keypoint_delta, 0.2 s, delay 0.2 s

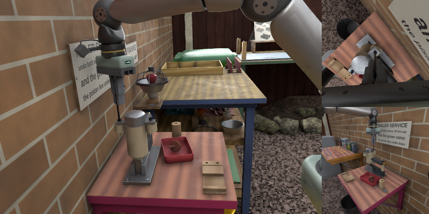R -129 202 688, 0 100 0, -72 0 69, 4. Camera 441, -2 32 95, 100 6 0

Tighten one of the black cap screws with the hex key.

R499492501498499504501499495
